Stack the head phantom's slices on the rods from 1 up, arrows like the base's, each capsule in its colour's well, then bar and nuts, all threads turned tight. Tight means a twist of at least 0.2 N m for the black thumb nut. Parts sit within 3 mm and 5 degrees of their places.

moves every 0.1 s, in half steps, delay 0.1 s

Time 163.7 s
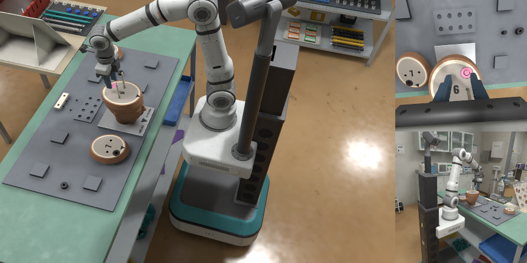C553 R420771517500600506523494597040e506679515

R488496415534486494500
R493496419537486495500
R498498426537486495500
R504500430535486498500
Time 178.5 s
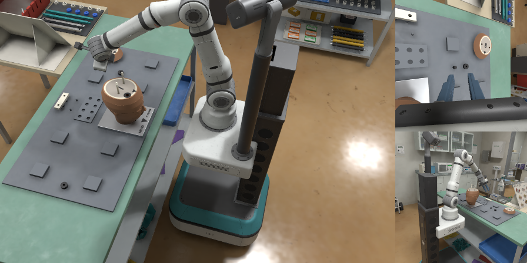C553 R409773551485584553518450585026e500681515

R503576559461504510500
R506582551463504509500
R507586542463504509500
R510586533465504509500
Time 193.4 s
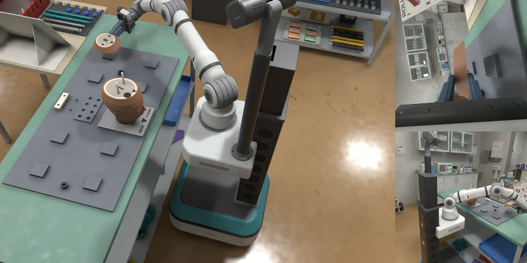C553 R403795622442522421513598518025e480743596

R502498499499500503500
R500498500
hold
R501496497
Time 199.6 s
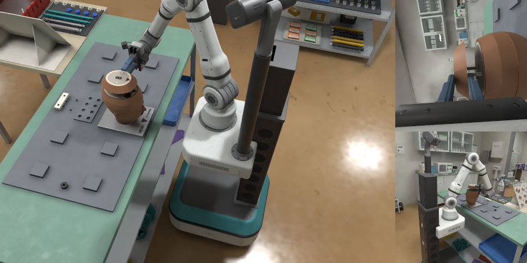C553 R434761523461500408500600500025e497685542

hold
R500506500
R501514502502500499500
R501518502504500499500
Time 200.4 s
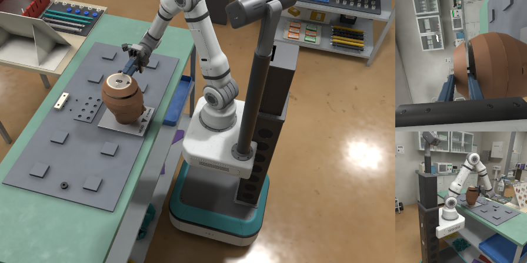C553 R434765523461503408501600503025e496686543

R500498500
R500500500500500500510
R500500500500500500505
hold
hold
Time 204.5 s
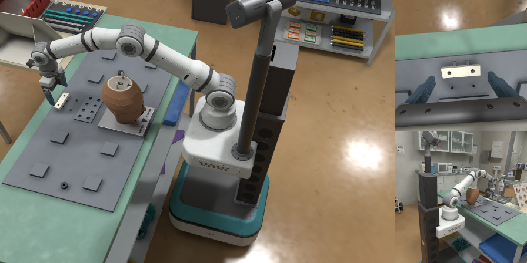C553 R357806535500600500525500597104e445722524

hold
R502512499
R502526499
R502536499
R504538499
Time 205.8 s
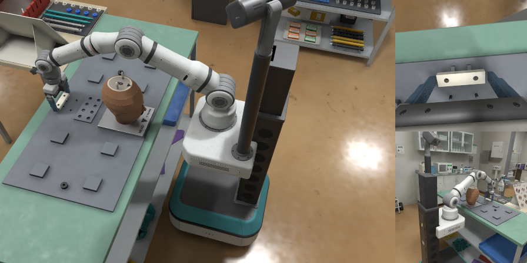C553 R357816534500600500525500597104e443725524

hold
hold
hold
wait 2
R500486500
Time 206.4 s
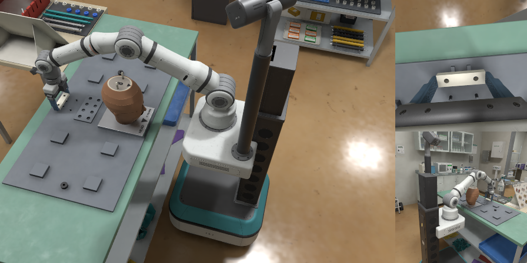C553 R357817534500600500525500597091e443725524

R502470499
R509444497
R519426495
R539416490
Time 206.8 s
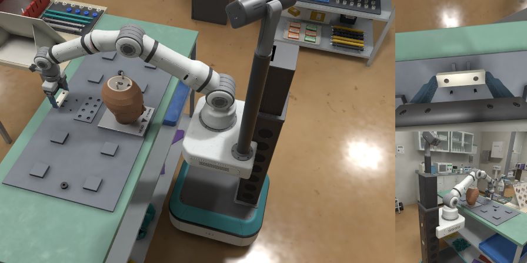C553 R358811534500600500525500597091e445722524

R558418483
R569420479
R571422480
R574424481
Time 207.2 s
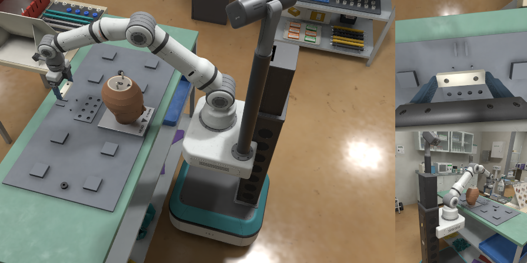C553 R369793531499600500525500597091e457707522

R576426480
R577428478
R577430478
R580432479
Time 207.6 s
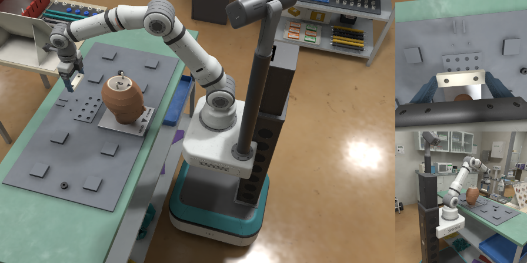C553 R385777526499600500525500597091e474693519

R583436478
R585440477
R586442474
R589446475
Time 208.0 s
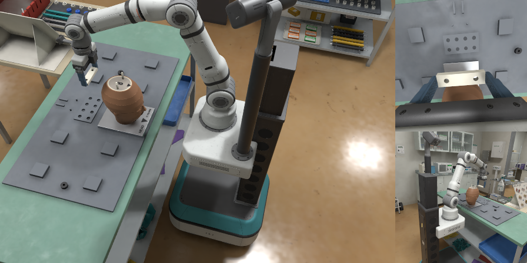C553 R402764521499600500525500597091e493683517

R587452476
R575462478
R560474482
R537492491
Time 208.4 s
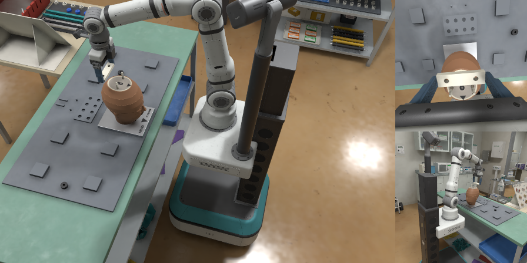C553 R421754516499600500525500597091e512678515

R519506495
R506508498
hold
hold
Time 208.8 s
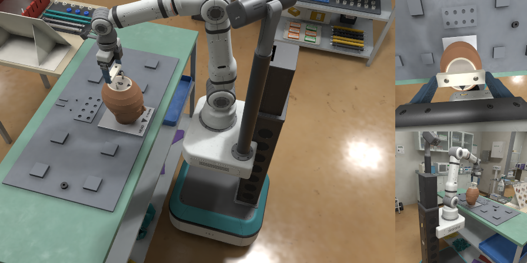C553 R426754514500600500525500597091e517677515

R506500498
R513502495
R521502494
R525504493
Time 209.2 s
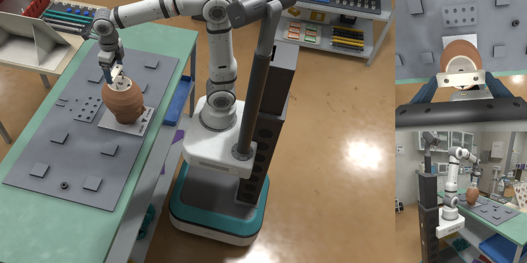C553 R428754514500600500525500597091e518677515

R517506494
R509508497
hold
hold
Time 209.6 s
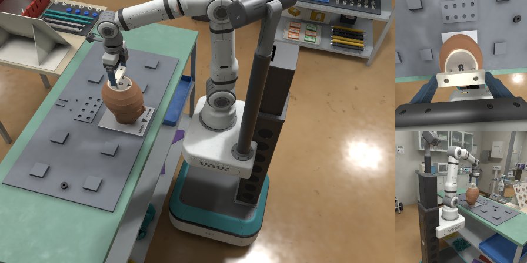C553 R431755513500600500525500597091e521677515

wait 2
R500502500
R500504500501500502500
R500508500
R500510500
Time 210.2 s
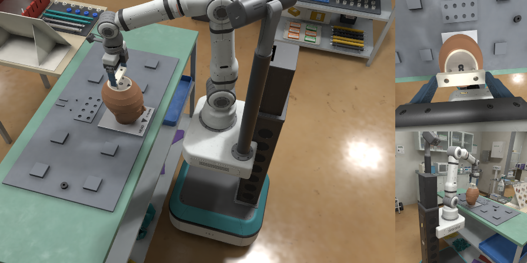C553 R431756513500600500525500597091e522677515

R500512500
R500512500
R500510500
R500510500
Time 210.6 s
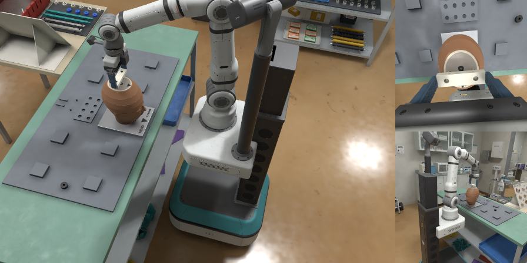C553 R431758513499600500525500597091e521677515

R500512500
R501512502
R501510502
R500510500
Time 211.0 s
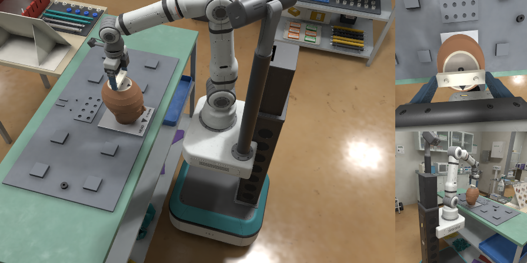C553 R431761513499600500525500597091e521677515

R500510500
R500512500
R502512499
R502508499
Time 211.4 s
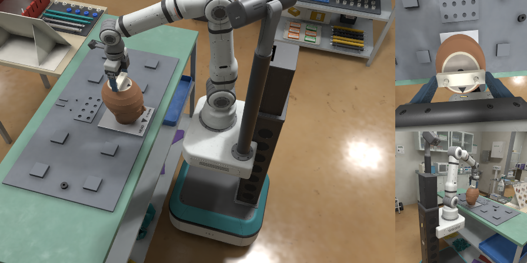C553 R431763513499600500525500597091e520677515

hold
hold
R500500500500500500511
hold
hold
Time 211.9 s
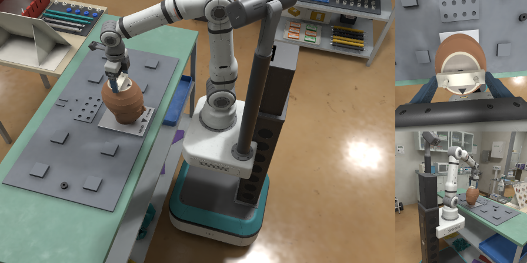C553 R431764513499600500525500597091e520677515

hold
hold
hold
R500496500
R500484500
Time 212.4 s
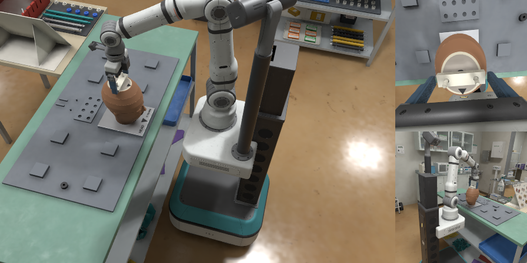C553 R431764513499600500525500597102e520677515

R496470501
R489456506501498502500
R476448515500492506460
R455454534500484513460
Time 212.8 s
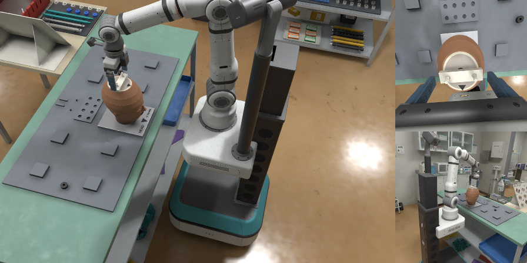C553 R430759513499600500524500597102e521677515

R438468551501478515460
R432486564503472514460
R438500568507470512460
R447516571508468510460
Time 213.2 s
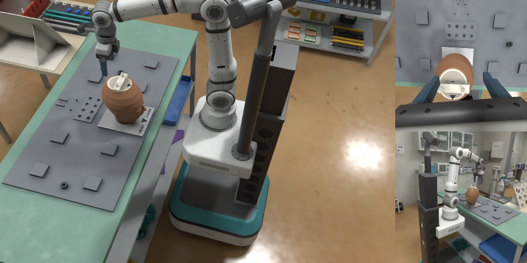C553 R419751523489599500509501600081e516677516

R457532574508466504468
R466550575508464499500
R476566573507464495500
R488576571506464493500
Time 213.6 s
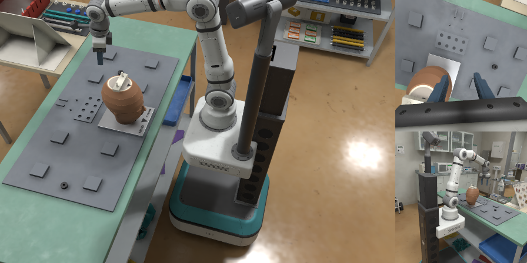C553 R409758539486599502484495599045e506679520

R495582568504464492500
R504586563503466490500
R508588561503466490500
R512588560501466491500
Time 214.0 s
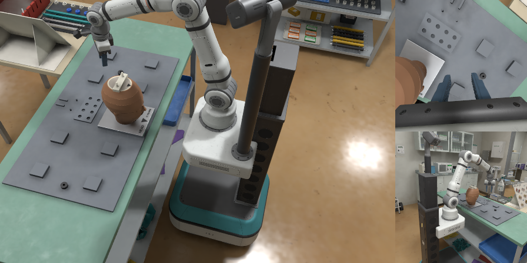C553 R408775554491600502458495591040e495683526

R514586561498468490500
R519584563499468492500
R520580565500466494500
R524568566499466496500
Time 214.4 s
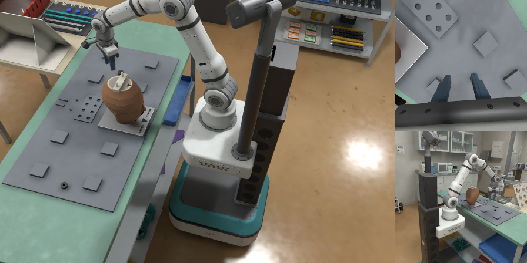C553 R410794567498600500437499578040e485689534

R522554564499470498500
R516534549500478500500
R509518531503486501500
R505506513
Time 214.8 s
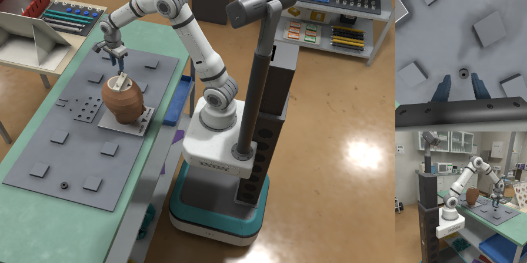C553 R415806580500600499422501562040e480694543

hold
R500498500
hold
R500502500
R501508502
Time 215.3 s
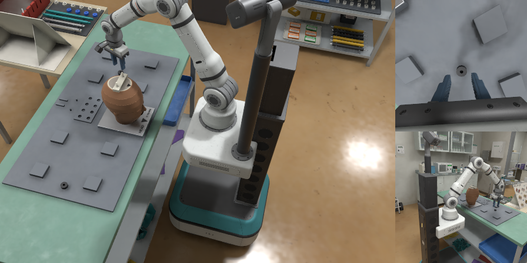C553 R415807582500600500420500560040e480694543

R501518502
R501530504
R501538504
R501534502
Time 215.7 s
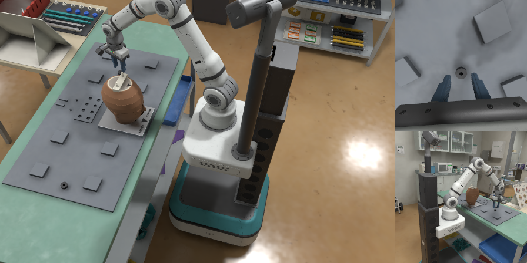C553 R416812582500600500420500560040e479695545

R500526500
R502522499
R502518499
hold
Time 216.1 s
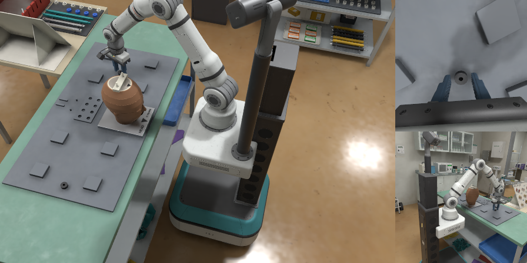C553 R416818582500600500420500560040e476698546

hold
R500500500500500500477
hold
hold
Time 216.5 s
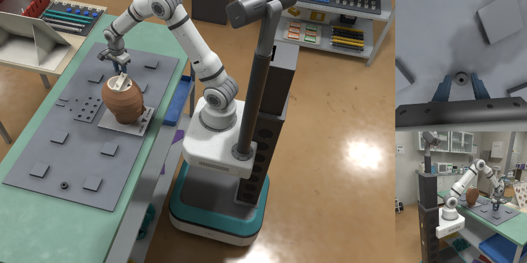C553 R416818582500600500420500560034e475698547

hold
hold
hold
R500484500500500500492
R499468498
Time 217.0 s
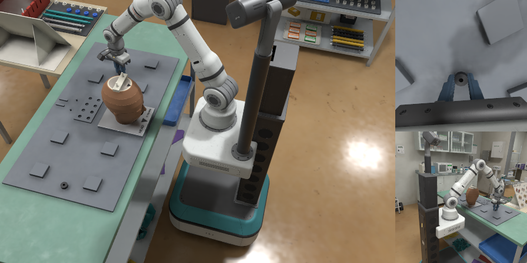C553 R416818582500600500420500560024e475698547

R500444489500494500500
R501428474500486500500
R504418454500476500500
R507418440500466500500
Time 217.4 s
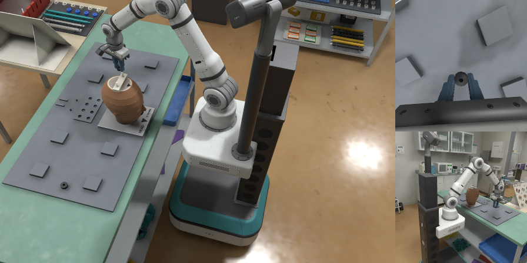C553 R416808580499600500417499556024e480694543

R514418435499462498500
R519414435499462498500
R523412436499462498500
R526410439500462500500
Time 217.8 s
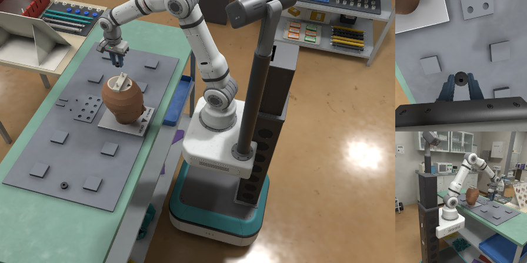C553 R418790566500600501406500533024e492685532

R529412440500462500500
R531412439497462499500
R531416435497462499500
R531422433499462498500
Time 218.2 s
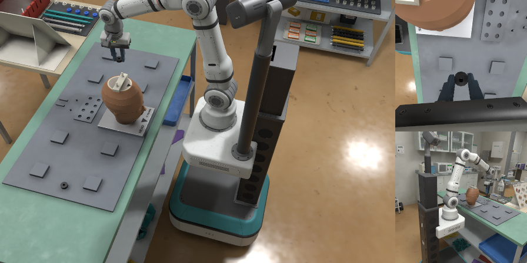C553 R424771553500600501400500505024e506680523

R531430429500462500500
R530440425500462500500
R528454419499462498500
R521468413499462498500
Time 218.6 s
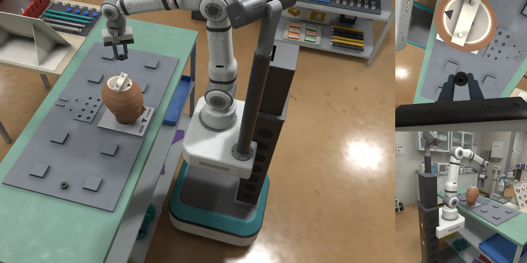C553 R431755538499600501403500476024e520677517

R514484416497466499500
R509498426498472501500
R503512452498482501500
R499516475
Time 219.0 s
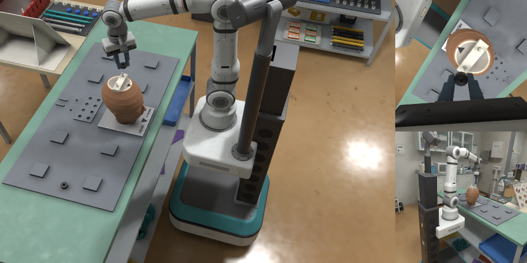C553 R435751520500600501412500453024e526677515

R499512492499498498500
hold
hold
R500500500
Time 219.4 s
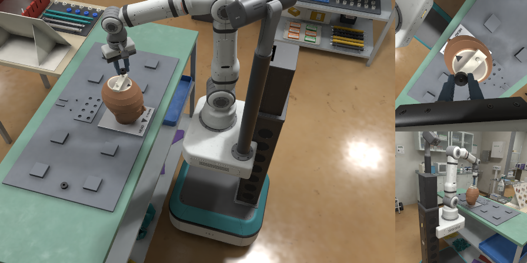C553 R435753517500600501414501449024e525677515

hold
R496502506499500503500
R490504514
R491508516
R492510512
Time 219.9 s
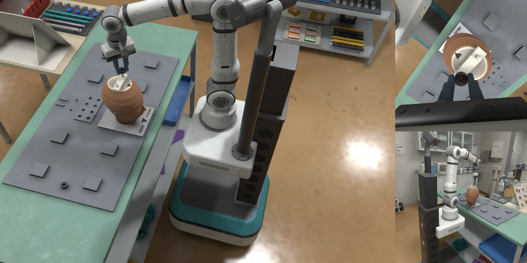C553 R433754519499600500414499449024e525677515

hold
hold
hold
hold
hold
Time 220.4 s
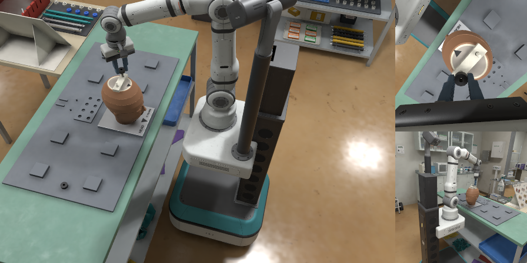C553 R433755520499600500414499449024e523677516

R500500500
R500504500
R500510500
R500512500
R500512500
R502510499
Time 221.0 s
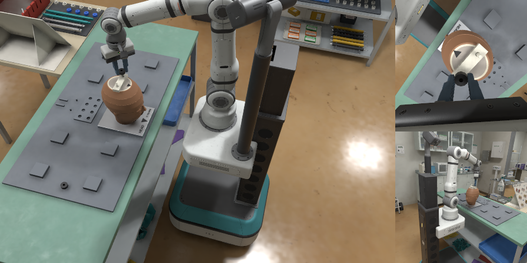C553 R432757520499600500414499449024e523677516

R502510499
R500512500
R500510500
R500506500
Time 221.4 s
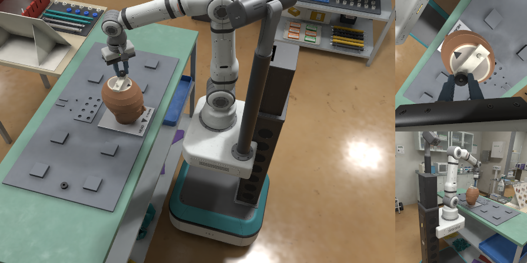C553 R433759520499600500414499449025e522677516

hold
hold
R500504500499542503490
R500504500498586501500
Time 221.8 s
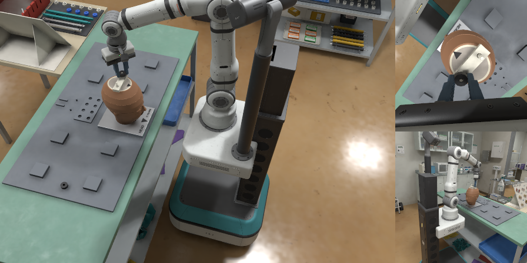C553 R433760520499600500412499452024e522677516

R500504500500604500500
R500504500500606500500
R500504500500608500500
R500504500500608500500
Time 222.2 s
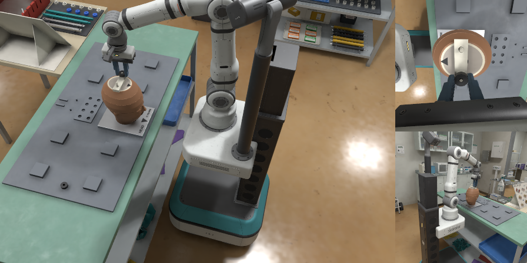C553 R433760520499600500403499525024e523677516

R500504500498606501500
R500504500498606501500
R500504500498608501500
R500504500498608501500
